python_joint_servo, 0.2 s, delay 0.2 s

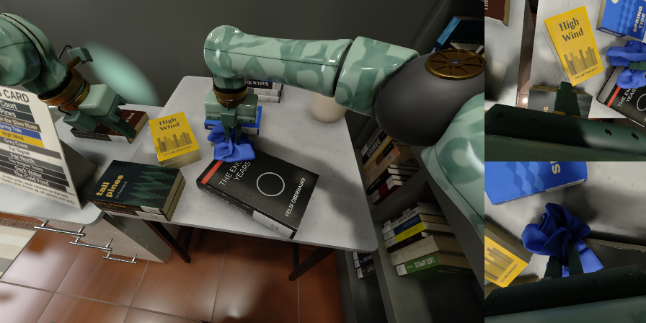R joints 113 -11 -104 53 133 -98 93, 583 89 825, 1 0 -100, 1 -100 0, 11. L joints 123 76 -100 123 116 -86 70, 508 310 885, 29 -20 -94, -5 -98 19, 0. Torso joints 167. Base. Head 9 52. Camera 223 12 1191, 61 9 -78, 15 -99 0
right.servo_j([1.981, -0.197, -1.812, 0.934, 2.323, -1.709, 1.618])
right.gripper.move(0.011)
left.servo_j([2.141, 1.331, -1.742, 2.138, 2.029, -1.495, 1.224])
left.gripper.move(0.000)
torso.move(0.167)
base.move(0.000, 0.000, 0.000)
head.move(0.150, 0.900)

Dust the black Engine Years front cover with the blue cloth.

right.servo_j([2.012, -0.039, -1.824, 1.195, 2.285, -1.655, 1.688])
right.gripper.move(0.006)
left.servo_j([2.141, 1.330, -1.742, 2.139, 2.029, -1.497, 1.227])
